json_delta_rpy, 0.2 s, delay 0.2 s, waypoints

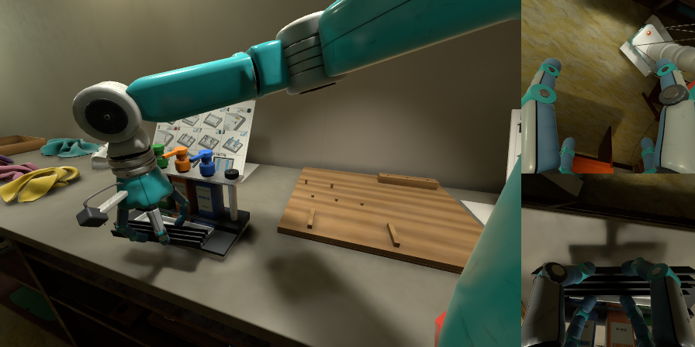R 486 -157 872, 5 -12 -99, 97 -21 8, 44, tips 0 -29 123, 29 0 123, 0 29 123, -30 0 123. L 347 301 1217, 0 0 -100, 0 -100 0, 126, tips 0 73 123, 73 0 123, 0 -73 123, -73 0 123. Base. Head -46 23. Camera 141 -66 1114, 64 -66 -39, -72 -70 0

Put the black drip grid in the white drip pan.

{"right": {"position": {"x": 44.9, "y": -31.6, "z": -10.0}, "rotation": {"roll": 0.2, "pitch": -1.6, "yaw": -7.9}, "grip": 0.23, "thumb": {"thumb_x": 0.0, "thumb_y": 10.5, "thumb_z": -4.0}, "index": {"index_x": -16.2, "index_y": 0.0, "index_z": -6.0}, "middle": {"middle_x": 0.0, "middle_y": -16.5, "middle_z": -6.2}, "ring": {"ring_x": 15.2, "ring_y": 0.0, "ring_z": -5.2}}, "left": {"position": {"x": -0.2, "y": -0.8, "z": 0.5}, "rotation": {"roll": 0.0, "pitch": -0.1, "yaw": 0.1}}, "base": {"forward": 0.0, "left": -0.1, "turn_left": 0.0}, "head": {"pan": 0.2, "tilt": 0.0}}
